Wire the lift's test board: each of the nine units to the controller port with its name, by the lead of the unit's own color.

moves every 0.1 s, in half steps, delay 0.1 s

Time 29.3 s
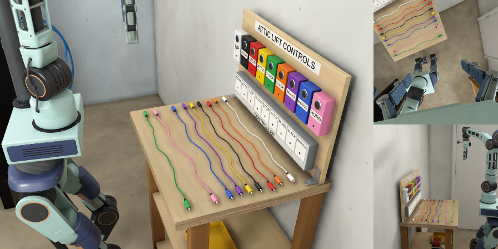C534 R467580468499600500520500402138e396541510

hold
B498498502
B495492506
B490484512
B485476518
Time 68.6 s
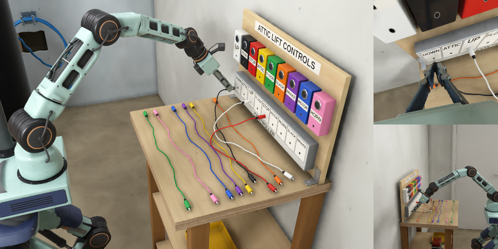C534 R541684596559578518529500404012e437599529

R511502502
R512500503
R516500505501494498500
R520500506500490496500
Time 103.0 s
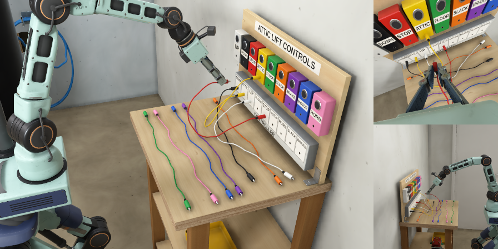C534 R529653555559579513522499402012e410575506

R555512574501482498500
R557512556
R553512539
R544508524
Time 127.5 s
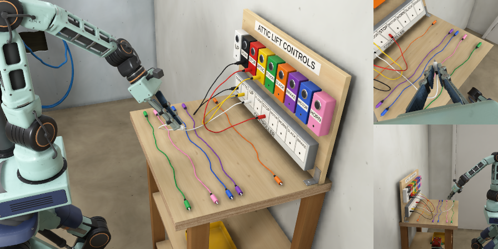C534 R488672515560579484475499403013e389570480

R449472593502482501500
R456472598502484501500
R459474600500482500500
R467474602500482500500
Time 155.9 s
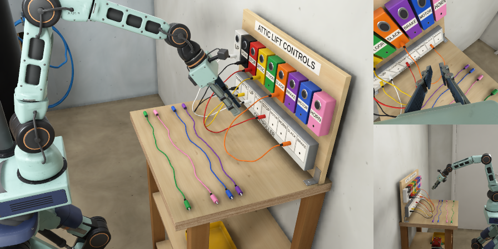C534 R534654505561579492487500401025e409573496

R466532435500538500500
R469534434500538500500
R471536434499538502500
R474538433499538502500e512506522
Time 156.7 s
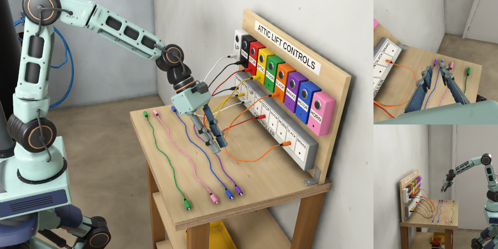C534 R521669476547579460435500424025e410574500

R488554442498536499500
R494560446498538499500
R508564462500538500500
R526568481500536500500
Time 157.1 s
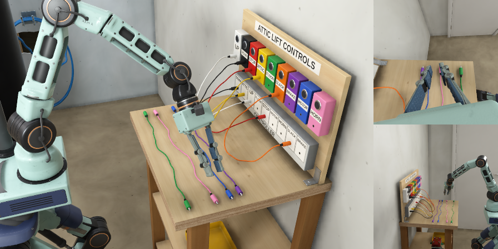C534 R518681463534578448417500445025e420579508

R547560502500530500500
R562544521500520500500
R566524531500510500500
R559510531500504500500
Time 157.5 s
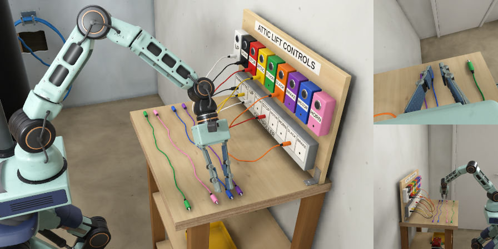C534 R527693463521579442406499465025e438593517

R546502525
R530498520
R517498511
R507498504
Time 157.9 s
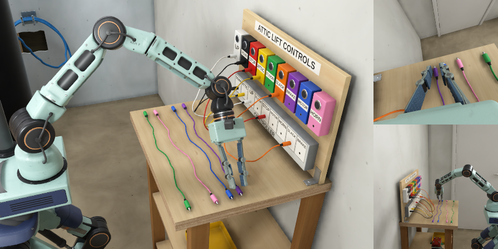C534 R538695469520578441406499467025e445600518

R502500501
hold
hold
hold
R497504508500502500500
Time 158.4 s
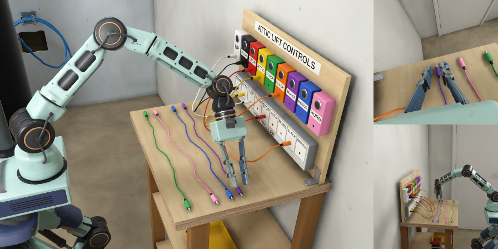C534 R538695469520578441406499466025e446600518

R496508517500504500500
R499514513
R500516504
R500518500
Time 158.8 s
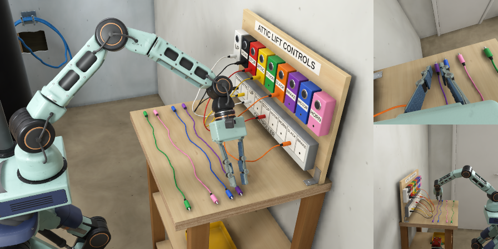C534 R538697471519578441405499468025e446601520

R500518500
R500516500
R500512500
hold
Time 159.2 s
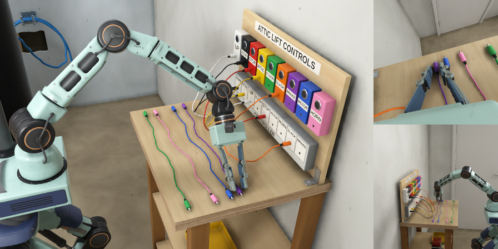C534 R538700471519578441405499468025e447603521

hold
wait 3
R500504500500500500490
R500504500500500500490
R500504500500500500490
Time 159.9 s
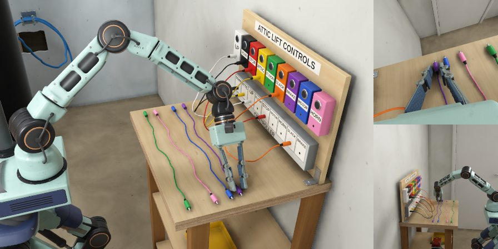C534 R538700471519578441405499468020e447603521

R500504500500500500485
hold
hold
hold
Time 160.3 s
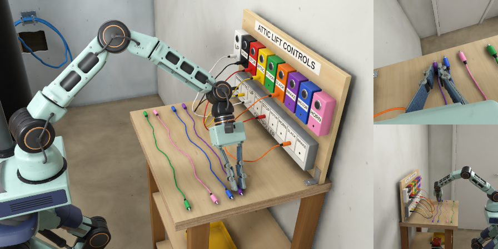C534 R538701471519578441405499468013e447603521

hold
R502490501502498501500
R501466503502496501500
R500450500500488500500
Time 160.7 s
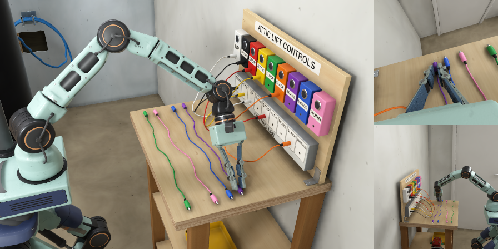C534 R538699471520579441406499467013e447603521

R502450501500474500500
R502458504500466500500
R504460505500464500500
R506460506500464500500
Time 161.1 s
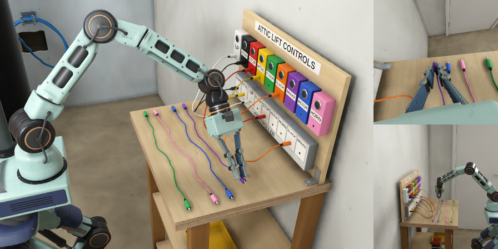C534 R538689472531579446414499449013e440594517

R507460507500464500500
R511462509501464498500
R514466511501464498500
R517470514500462500500
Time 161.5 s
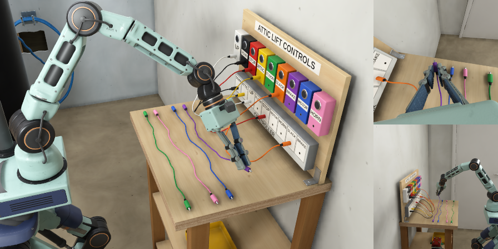C534 R541681474545579457431500428013e432586510

R522472514500462500500
R526478515500464500500
R531486515500464500500
R533494515500464500500
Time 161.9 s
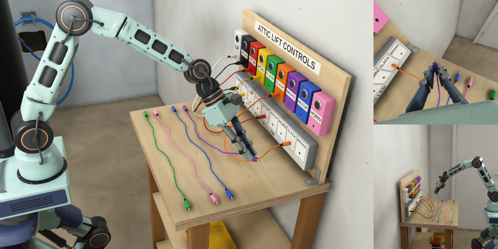C534 R546675477554579471454499411013e428581501

R533500515500462500500
R536504514500462500500
R536506514500462500500
R535510513502462501500
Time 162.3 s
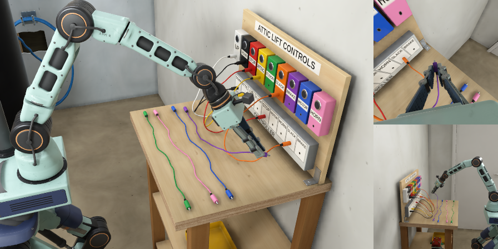C534 R553676481560579487480499402013e431581492

R536508511501462498500
R537510510501462498500
R536514511500462500500
R536514511500464500500
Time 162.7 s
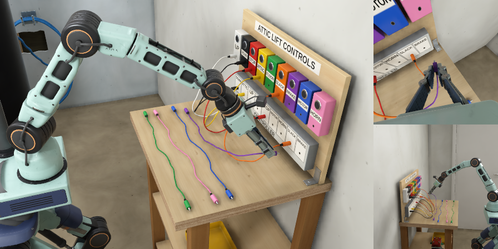C534 R561678483561579504508500400013e437585479

R536514511500466500500
R538516511501472498500
R542520513501482498500
R538518515500490500500
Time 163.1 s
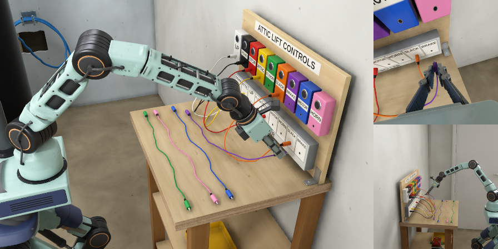C534 R569681485558579518530500405013e445593467

R529514514
R518508509
R508504503
hold
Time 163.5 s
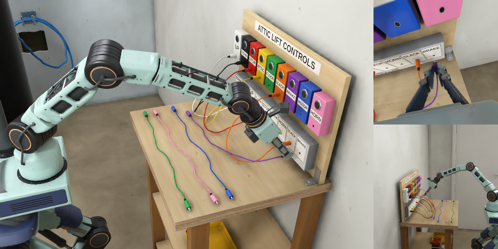C534 R575684488557579520533500406013e451599466

hold
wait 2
R509500501
R519500503500504500500
R518500505
